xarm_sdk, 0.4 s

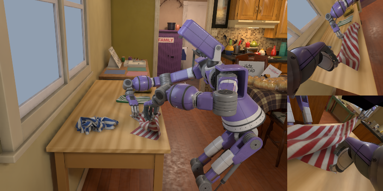R 556 -173 816, -2 5 -100, -38 92 5, 43, tips 15 18 124, 21 76 125, 4 76 125, -13 76 122. L 455 196 943, 4 -8 -100, -51 86 -9, 0, tips 15 -45 121, 21 -57 125, 4 -52 123, -13 -51 121. Base. Camera 517 1385 1450, -1 -95 -30, -100 1 2
right.set_servo_cartesian([556.1, -173.3, 816.2, 177.0, 0.0, -157.5])
right.set_gripper_position(383)
right.move_thumb(15.4, 18.0, 123.9)
right.move_index(20.9, 76.0, 125.2)
right.move_middle(3.7, 76.5, 125.3)
right.move_ring(-12.6, 76.5, 121.6)
left.set_servo_cartesian([455.0, 195.8, 942.9, -174.8, -0.1, -149.4])
left.set_gripper_position(0)
left.move_thumb(14.9, -45.3, 121.5)
left.move_index(20.9, -57.0, 125.0)
left.move_middle(4.3, -52.4, 123.0)
left.move_ring(-12.7, -51.4, 121.3)
base.move(0.0, 0.0, 0.0)

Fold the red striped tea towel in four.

right.set_servo_cartesian([555.4, -173.8, 814.0, 176.4, -0.3, -157.4])
right.set_gripper_position(332)
right.move_thumb(15.2, 21.1, 124.0)
right.move_index(20.9, 74.0, 125.2)
right.move_middle(3.7, 74.5, 125.3)
right.move_ring(-12.6, 72.5, 121.6)
left.set_servo_cartesian([455.9, 195.5, 942.9, -174.9, -0.1, -149.4])
left.set_gripper_position(1)
left.move_thumb(16.6, -53.5, 118.5)
left.move_index(20.3, -48.1, 121.9)
left.move_middle(4.4, -52.3, 123.6)
left.move_ring(-12.7, -52.2, 121.3)
base.move(0.0, -0.1, 0.0)
